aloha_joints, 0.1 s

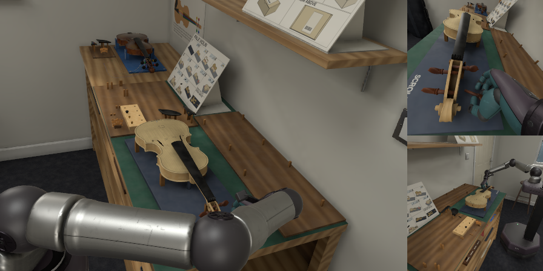R joints 33 83 63 71 -27 59 -57, 567 118 20, -36 10 -93, 27 96 0, 8, tips 18 31 106, 18 64 108, 6 43 75, -10 40 66, -22 39 60. Torso joints 708. Base. Camera 158 -529 775, 35 78 -52, 93 -36 8
[0.578, 1.455, 1.097, 1.233, -0.469, 1.025, -0.991, 0.08, 0.018, 0.031, 0.106, 0.018, 0.064, 0.108, 0.006, 0.043, 0.075, -0.010, 0.040, 0.066, -0.022, 0.039, 0.060, 0.708, 0.000, 0.000, 0.000]

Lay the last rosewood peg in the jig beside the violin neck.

[0.575, 1.465, 1.092, 1.235, -0.473, 1.020, -0.999, 0.08, 0.018, 0.030, 0.106, 0.018, 0.064, 0.107, 0.006, 0.043, 0.075, -0.010, 0.040, 0.066, -0.021, 0.039, 0.060, 0.708, 0.000, 0.000, 0.000]
